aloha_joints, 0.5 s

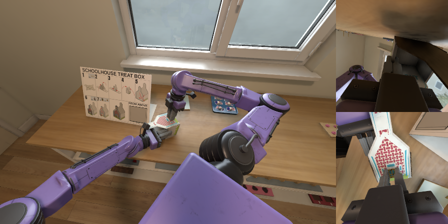R joints 112 109 71 130 -51 -105 -16, 347 -388 118, 8 23 -97, 94 -34 0, 16. L joints 81 -13 63 72 33 -28 63, 315 -331 67, -32 -91 -25, 94 -34 0, 6. Torso joints 670. Base. Head -51 49. Camera 99 -60 623, 42 -51 -75, -77 -63 0
[1.417, -0.225, 1.095, 1.264, 0.568, -0.482, 1.093, 0.06, 1.952, 1.904, 1.234, 2.261, -0.891, -1.827, -0.274, 0.18, 0.670, 0.000, 0.000, 0.000, -0.886, 0.852]

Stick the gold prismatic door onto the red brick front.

[1.424, -0.232, 1.087, 1.260, 0.568, -0.483, 1.104, 0.00, 1.947, 1.902, 1.211, 2.262, -0.921, -1.795, -0.288, 0.37, 0.670, 0.000, 0.000, 0.000, -0.885, 0.852]
